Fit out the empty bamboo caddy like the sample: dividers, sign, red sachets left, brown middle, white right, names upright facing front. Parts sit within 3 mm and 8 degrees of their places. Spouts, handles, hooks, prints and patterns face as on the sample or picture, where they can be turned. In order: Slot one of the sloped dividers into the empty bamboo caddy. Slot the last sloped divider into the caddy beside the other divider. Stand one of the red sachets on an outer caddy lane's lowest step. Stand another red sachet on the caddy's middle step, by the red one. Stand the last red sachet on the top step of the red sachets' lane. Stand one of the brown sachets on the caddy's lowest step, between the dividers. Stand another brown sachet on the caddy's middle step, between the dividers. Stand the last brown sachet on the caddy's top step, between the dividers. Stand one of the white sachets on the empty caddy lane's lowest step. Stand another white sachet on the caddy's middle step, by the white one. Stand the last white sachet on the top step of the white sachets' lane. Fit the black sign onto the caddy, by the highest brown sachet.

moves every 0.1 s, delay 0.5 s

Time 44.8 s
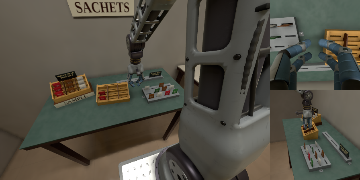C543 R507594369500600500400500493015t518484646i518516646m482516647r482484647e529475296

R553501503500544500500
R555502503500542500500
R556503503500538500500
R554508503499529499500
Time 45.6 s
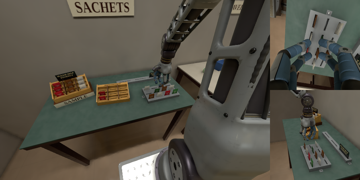C543 R550595370499600500457500590015t518484646i518516646m482516647r482484647e544474296

R500535500
R499526500
R499514499
R500505500
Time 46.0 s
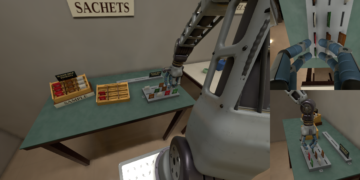C543 R563604371499600499474501597015t518484646i518516646m482516647r482484647e550477303

hold
hold
hold
R500501500t500503500i500497500m500496500r500504500
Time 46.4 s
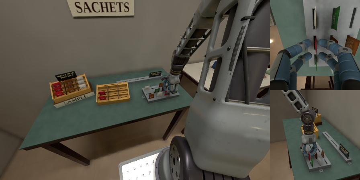C543 R563615371500600499474501596015t518484646i518516646m482516647r482484647e551481310

Rt500505500i500495500m500494500r500505500
Rm500494500r500505500
Rt500505500i500495500m500494500r500506500
R500499500t500505500i500495500m500494499r500506499
R500498500t500505500i500495500m500494499r500506499
R500497500t500504500i500495500m500499500r500501500
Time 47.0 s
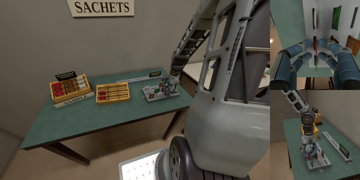C543 R563615371500600499474501596012t518486646i518515646m482514647r482486647e551481310

R500495500t500502499i500497498m500496498r500504498
R500487500t500505497i500492496m500491496r500509496
R500477500t500506497i500490495m500488495r500511495
R499463500t500506497m500489495
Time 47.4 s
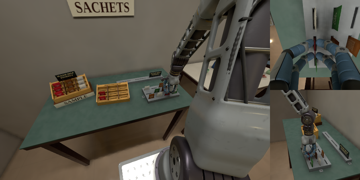C543 R563615371500600499474501596001t518492647i518509647m482508647r482492647e551481310

R496454500
R484453500
R470460501
R455472500499501500500
